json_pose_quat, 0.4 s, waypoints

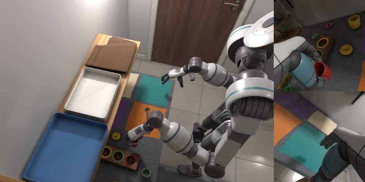R 355 -218 112, 0 0 -100, 100 0 0, 119, tips 21 -14 152, 30 130 154, 6 130 155. L 524 290 111, 0 0 -100, -77 -64 0, 46, tips 22 -24 153, 30 -90 155, 6 -90 154. Base. Camera 420 898 1522, 10 -57 -82, -97 -23 4
{"right": {"position": [0.355, -0.218, 0.112], "rotation": [0.000, -0.707, -0.707, 0.000], "gripper": 0.119, "thumb": [0.021, -0.014, 0.152], "index": [0.030, 0.130, 0.154], "middle": [0.006, 0.130, 0.155]}, "left": {"position": [0.524, 0.290, 0.111], "rotation": [0.000, -0.906, 0.423, -0.002], "gripper": 0.046, "thumb": [0.022, -0.024, 0.153], "index": [0.030, -0.090, 0.155], "middle": [0.006, -0.090, 0.154]}, "base": [0.000, 0.000, 0.000]}

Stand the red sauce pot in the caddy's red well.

{"right": {"position": [0.355, -0.218, 0.113]}, "left": {"position": [0.524, 0.364, 0.109], "rotation": [0.001, -0.906, 0.423, -0.001], "gripper": 0.031, "thumb": [0.023, -0.041, 0.150], "index": [0.029, -0.079, 0.153], "middle": [0.006, -0.084, 0.153]}}
